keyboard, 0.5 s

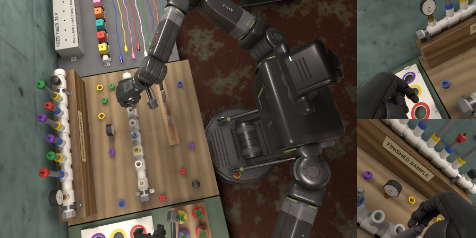R -177 859 312, 0 100 0, -98 0 -19, 8, tips 16 35 124, 24 59 125, 6 57 126, -10 43 56, -22 42 51. L -88 828 -129, -5 97 24, 98 0 19, 26, tips 15 -19 124, 15 -76 125, 6 -44 74, -10 -41 66, -21 -40 59. Base. Camera 991, 0 96 28, 100 0 0

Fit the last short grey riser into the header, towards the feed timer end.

R> a6 s2 x8 L> x1
